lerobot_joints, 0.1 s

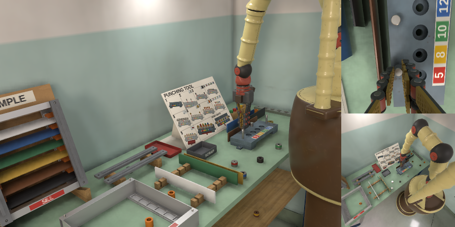R joints -8 27 46 91 0 16 -103, 508 67 898, -1 0 -100, -94 -35 1, 13. Torso joints 410. Base. Camera -640 997 1483, 86 -40 -33, -44 -89 -7
{"j1.pos": -7.9, "j2.pos": 27.3, "j3.pos": 45.7, "j4.pos": 91.4, "j5.pos": 0.0, "j6.pos": 15.8, "j7.pos": -102.8, "grip.pos": 10, "t1.pos": 409.9, "forward.pos": 0.0, "left.pos": 0.0, "turn_left.pos": 0.0}

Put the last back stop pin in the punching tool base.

{"j1.pos": -7.9, "j2.pos": 28.0, "j3.pos": 45.9, "j4.pos": 90.9, "j5.pos": 0.1, "j6.pos": 15.4, "j7.pos": -102.9, "grip.pos": 0, "t1.pos": 409.9, "forward.pos": 0.3, "left.pos": -0.1, "turn_left.pos": 0.0}
